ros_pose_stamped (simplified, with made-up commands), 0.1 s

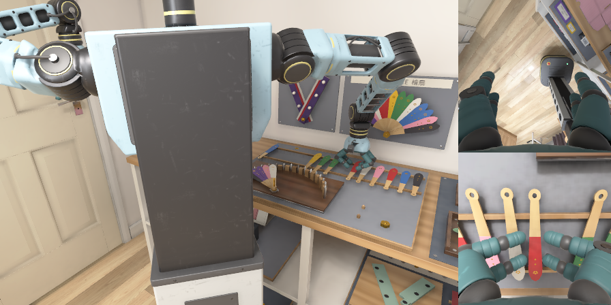R 310 -586 812, 0 0 -100, 72 69 0, 20, tips 19 -18 109, 19 19 109, -19 18 109, -19 -18 109. L 363 305 1165, 0 0 -100, 0 -100 0, 112, tips 19 66 131, 19 -66 131, -19 -66 131, -19 66 131. Base. Camera -574 8 1322, 91 -13 -40, -16 -99 -5
right_pose: {position: {x: 0.3099, y: -0.5859, z: 0.8124}, orientation: {x: -0.391, y: -0.920, z: 0.000, w: 0.001}}
right_gripper: {position: 0.0204}
right_thumb: {thumb_x: 0.0186, thumb_y: -0.0180, thumb_z: 0.1086}
right_index: {index_x: 0.0186, index_y: 0.0186, index_z: 0.1089}
right_middle: {middle_x: -0.0186, middle_y: 0.0185, middle_z: 0.1089}
right_ring: {ring_x: -0.0186, ring_y: -0.0183, ring_z: 0.1088}
left_pose: {position: {x: 0.3627, y: 0.3051, z: 1.1654}, orientation: {x: 1.000, y: 0.000, z: -0.001, w: 0.000}}
left_gripper: {position: 0.1117}
left_thumb: {thumb_x: 0.0186, thumb_y: 0.0661, thumb_z: 0.1310}
left_index: {index_x: 0.0186, index_y: -0.0661, index_z: 0.1310}
left_middle: {middle_x: -0.0186, middle_y: -0.0661, middle_z: 0.1310}
left_ring: {ring_x: -0.0186, ring_y: 0.0661, ring_z: 0.1310}
base: {forward: 0.0000, left: 0.0000, turn_left: 0.000}

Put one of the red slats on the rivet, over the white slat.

right_pose: {position: {x: 0.3100, y: -0.5859, z: 0.8096}, orientation: {x: -0.391, y: -0.921, z: 0.003, w: -0.001}}
right_gripper: {position: 0.0205}
right_thumb: {thumb_x: 0.0186, thumb_y: -0.0178, thumb_z: 0.1085}
right_index: {index_x: 0.0186, index_y: 0.0187, index_z: 0.1088}
right_middle: {middle_x: -0.0186, middle_y: 0.0180, middle_z: 0.1091}
right_ring: {ring_x: -0.0186, ring_y: -0.0185, ring_z: 0.1090}
left_pose: {position: {x: 0.3625, y: 0.3054, z: 1.1654}, orientation: {x: 1.000, y: 0.000, z: -0.001, w: 0.001}}
base: {forward: 0.0000, left: 0.0001, turn_left: 0.000}
